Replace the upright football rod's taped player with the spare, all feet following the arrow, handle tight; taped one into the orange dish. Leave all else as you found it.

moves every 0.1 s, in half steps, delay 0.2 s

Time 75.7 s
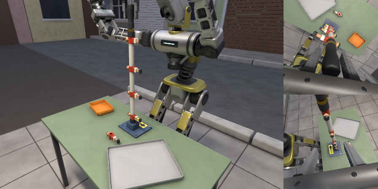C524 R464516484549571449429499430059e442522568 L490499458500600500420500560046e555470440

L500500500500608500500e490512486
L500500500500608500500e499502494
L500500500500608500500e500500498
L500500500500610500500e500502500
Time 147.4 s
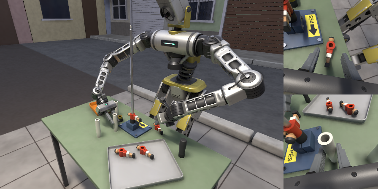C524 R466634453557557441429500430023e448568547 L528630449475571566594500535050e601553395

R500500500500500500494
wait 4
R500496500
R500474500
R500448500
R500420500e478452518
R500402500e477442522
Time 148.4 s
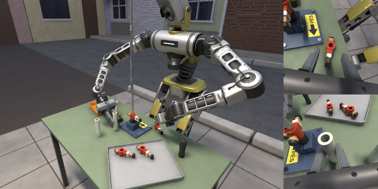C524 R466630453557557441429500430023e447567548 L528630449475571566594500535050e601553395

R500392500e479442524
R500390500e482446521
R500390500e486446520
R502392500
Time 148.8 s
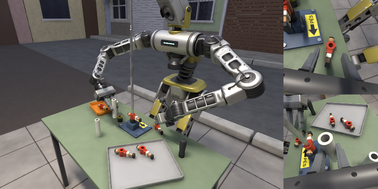C524 R466608453557557441428499430023e442555553 L528630449475571566594500535050e601553396

R502392500
R500392500
R500390500
R500390500
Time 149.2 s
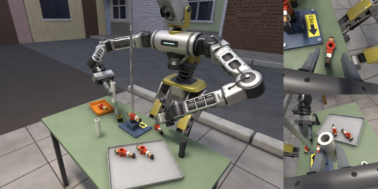C524 R466584453557557441428500430023e440544557 L528630449475571566594500535050e601553395

R500390500
R500392498
R500392498e498456492 Le500500500
R500392500e498456492
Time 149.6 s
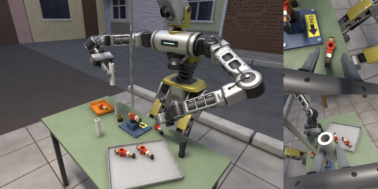C524 R466563453557557441428500430023e439536558 L528630449475571566594500535050e601553396

R500392500e500460490
R500392500e500460484
R501390498e502454475
R501390498
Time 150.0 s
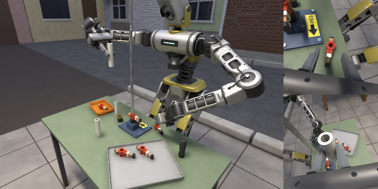C524 R466536453557557441429500430023e438526555 L528630449475571566594500535050e601553396

R500392500500502500500
R500392500
R500392500
R506394501
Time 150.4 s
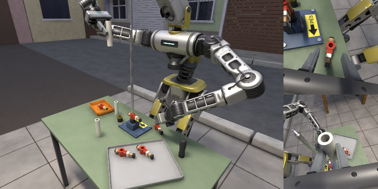C524 R466512453557557441428500431023e439516550 L528630449475571566594500535050e601553395

R530406503
R557428507e516454490
R583466511e510470508
R594498514e504488516
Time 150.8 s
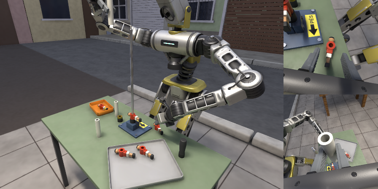C524 R471490454557557441428500430023e442505542 L528630449475571566594500535050e601553395

R579512512e501498514
R558512509e502498508
R530508505
hold
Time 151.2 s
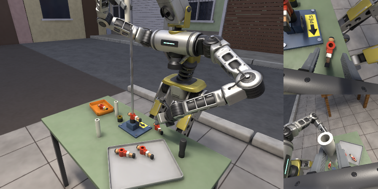C524 R489489456556557441428500431023e444501545 L528630449475571566594500535050e601553396

hold
hold
R500512498 L496518509
R500524498 L494538518
R498530500500498500500 L493552522
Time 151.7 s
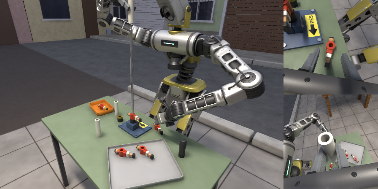C524 R491490457557557441428500431023e444501545 L528630449475571566594500535050e601553395

R499530502 L493554520500498500500
R500532500 L495546514
R500540500 L498532507
R498562500 L499518502
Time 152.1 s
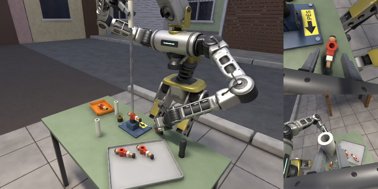C524 R491495457557557441429500430023e443504547 L527640453475571566593500536050e597560397

R500584500 L500508500500500500463
R500596500e490540527
R500602500e492542527
R500604500e494542524
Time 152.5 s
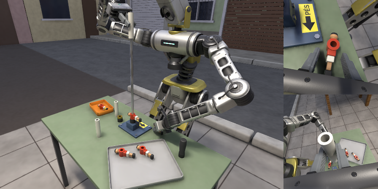C524 R491509457557557441429500430023e440511550 L526645454475571566593500536041e595563399

R500604500e495544520
R500604500e496542517 L500500500500500500494
R500606500e497542515
R500604500e498540511
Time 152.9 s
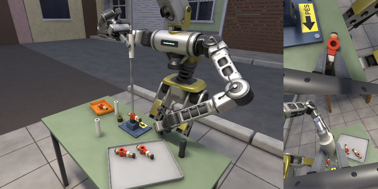C524 R491532457557557441429500430023e439520555 L527645454475571566593500536018e595563399

R500604500e499538506 L500496500
R500604500e499536506 L500478500
R500604500 L500454500
R498604500 L500426500
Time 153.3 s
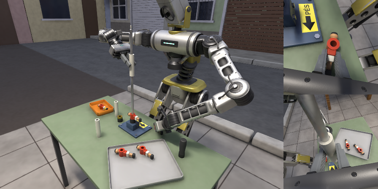C524 R491555457557557441429500430023e439529558 L526644454475571566593500536018e595563399

R498604500 L500406500e518442481
R500606500500500500500 L498398500
R500604500 L498396500502498500500
R500600500 L498396500502496500500
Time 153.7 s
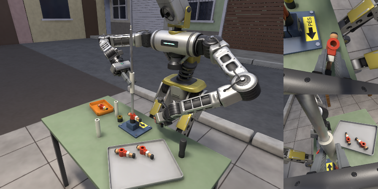C524 R491578457558557441429500430023e439538558 L527629454475571565593500536018e599554395

R500592500 L496396501500494500500
R500570500 L495398503500492500500
R500546500 L494398501500490500500
R498530500 L494396501502490500500
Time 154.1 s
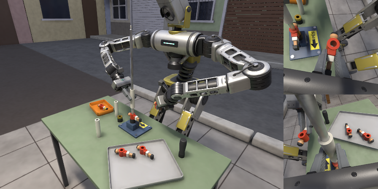C524 R491600457558557441429500430023e441549556 L526606454473571565592500539018e604543394

R500522500500500500531e501504496 L494396501502490500500e516456498
L494398501500490500500
R500502500 L494398501500490502500
L495398503502490501500
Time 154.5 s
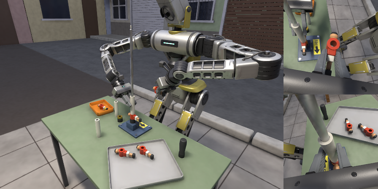C524 R491608457558557441429500430041e442553554 L525583454468571562589500546018e609534394

L494396501502490500500
L494396501500490500500
R497500503 L494398501500490500500e497458503
R482500519 L494398501502490500500e491456504
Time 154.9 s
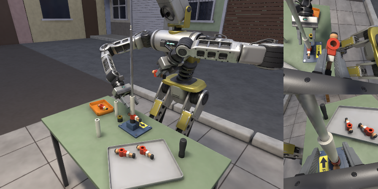C524 R491609457558557441429500430054e442553554 L524560454463571560585500553018e611526394

R463500536 L492398502500490500500e488458503
R437500544500504500500 L492398502500490500500e484458504
R414498537500510500500 L494396501500490500500e483456506
R403496501500520500500 L494396499500490500500e482452509
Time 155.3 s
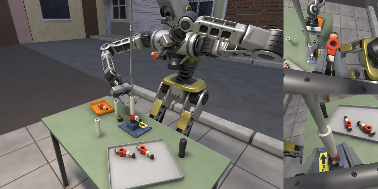C524 R487609461558557441429500430054e442552559 L522537455458571556580500560018e609517395

R400496461500528500500 L494398499500490500500
R401496440502532500500 L488400501502490501500
R402494435502534500500 L478404501502490501500
R402500437500534500500 L451428500500492500500
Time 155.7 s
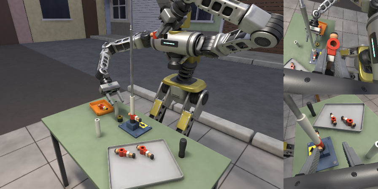C524 R466608461549557434420500440054e443551565 L521514455454572553575500566018e605506397

R410512444500532500500 L421456499500494500500
R440528463500522500500 L403486499e425468514
R473538482 L403506499
R493530496 L423512498
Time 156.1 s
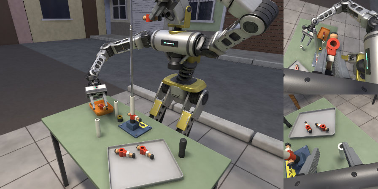C524 R446609448532557424408501462054e442553556 L511498455451571550571499570018e593496399

R500512500500502502500 L446512497
L473506498
R500500500 L492504500
hold
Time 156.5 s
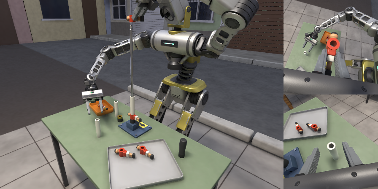C524 R442614445528557423406500466054e442556553 L494500455451571550571499570018e580494402

hold
R502514493 L502510500498500500500
R505532486 L504520501
R509552477 L502528500500498498500
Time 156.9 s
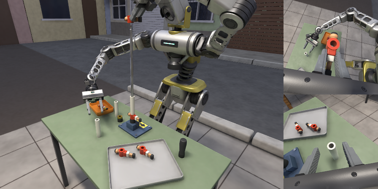C524 R442614445528558423406500466054e442556553 L493500454450571550571500571018e579494402

R510562473 L500528500
R509560477 L500530500500500500500
R506548484 L502536500
R504536491 L500554500
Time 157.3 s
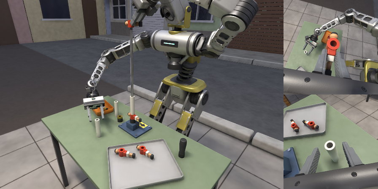C524 R444624441528557423406500466054e445563547 L493506455450572549570500571018e580496400

R501526496 L500576500e513526486
R500516498 L500592500
R500508500500500500464 L500598500
L500602500
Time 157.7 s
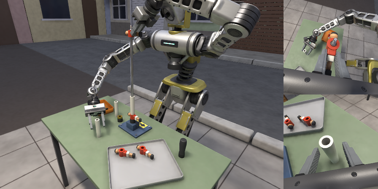C524 R444632439528557423406500466054e448569542 L493515455450571549570500571018e582501398

L500602500
L502602500e503536489
L501602498e502532491
R500500500500500500494 L500600500
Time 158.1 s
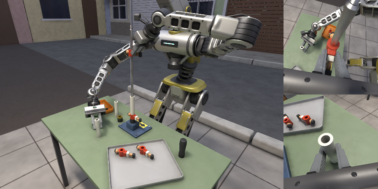C524 R444634438528557423406500466023e449569542 L493540455450571549571500571018e584510394

L500602500
L500602500
R500496500 L500600500
R500476500e487480505 L500596500
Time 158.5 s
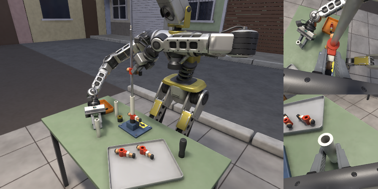C524 R444634439528558423406500466023e449569542 L493563455450571549570500571018e583518392

R500452500e479464513 L501588498
R500424500e474450519 L501566498
R500406500e472438521 L500542500
R502396501500498500500e474432521 L500528500
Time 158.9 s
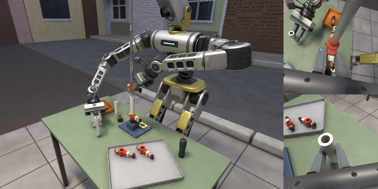C524 R444629438528557423406500466023e446565543 L493584455450571550571500571018e581528392

R505396503500496500500e478434520 L500522500500500500532
R509396504500494498500e483442516
R511396503500492498500e488444519 L500502500
R516394504500492500500
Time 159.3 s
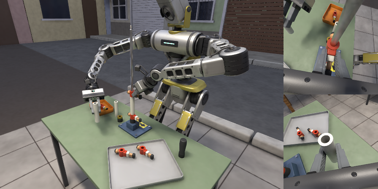C524 R445607439528558423406500465023e440551548 L493592455450571549571500571027e580532392

R518396506500490500500
R518396506500488500500
R518396506500488500500 L503500497
R520398507500488500500 L515500486
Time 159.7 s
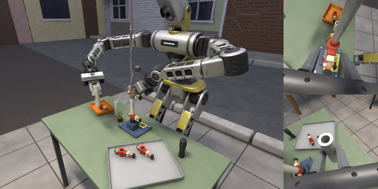C524 R448584440533558425409500460023e438539552 L493592455450571550571500571050e580532392

R520396505500490498500 L532500470e544496495
R520396505500490498500 L549500449
R520396505500488500500 L560504434
R520396505500488500500 L556516425
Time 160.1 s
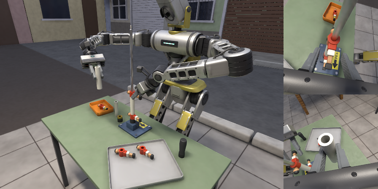C524 R452561441539557428412500452023e438531553 L497592451450571549571500571050e585532391

R518398508498488500500e503456487 L539526416
R516398508498490500500 L522538414
R518396506500490500500 L510548413
R518398506500488500500 L505552412
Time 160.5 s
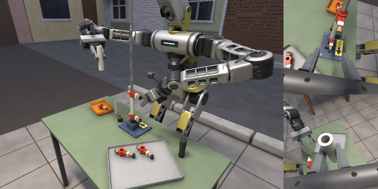C524 R456538443546557432417500445023e438522551 L508595435450571549570500571050e603535392

R518398506500488500500 L506552414
R518396508500490498500 L505556419
R520396507500490500500 L504562425
R525400508500490500500e519446469 L503574444e472532503
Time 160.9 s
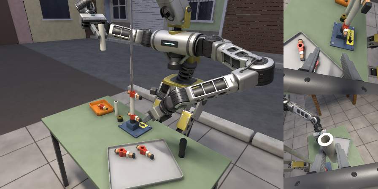C524 R460515445551557436422500438023e440513545 L510606416450571550571500571050e604541393

R534406512500490500500 L501582463e468536504
R555428522500492500500 L502572481
R577456529500494500500 L501550494
R591484535 L500526498
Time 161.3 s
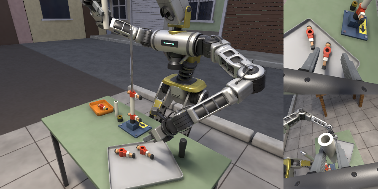C524 R466493447556557440427500432023e444502539 L510622403450571550571500571050e599548394

R589506536
R571512528
R550512519 L500498500500500502500
R525506510
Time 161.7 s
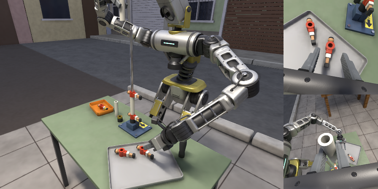C524 R484488454557558441428500430023e445499543 L511629402450571550571500571050e596552395

L500500500500500500500
R500500500 L500500500
hold
R500502500 L498504500
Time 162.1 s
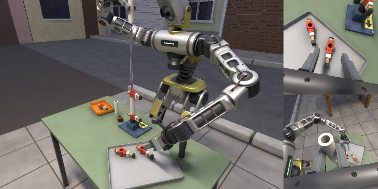C524 R491489457557557442429500430023e444499546 L511629402450571550571500571050e597553395

R500512500 L493518506
R500524498 L488536511
R498530499e495512514 L485550514
R498532500e495512514 L485554516
